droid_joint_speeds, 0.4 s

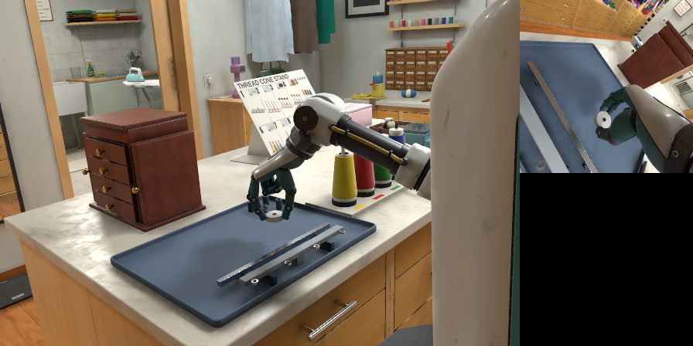R joints 23 50 97 59 -77 -10, 521 -436 69, 0 0 -100, 96 29 0, 29, tips 14 22 124, 24 65 126, 6 66 125, -10 40 61, -21 40 55. Torso joints 339. Base. Camera 36 279 416, 56 -78 -29, -82 -56 -7

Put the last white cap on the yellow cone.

[0.06, 0.47, -0.24, 0.19, 0.10, 0.30, 0.85, -0.001, -0.011, 0.002, 0.000, 0.004, -0.001, 0.001, 0.004, 0.002, 0.000, 0.002, -0.004, 0.000, 0.003, -0.007, 0.000, 0.000, 0.000, 0.000]
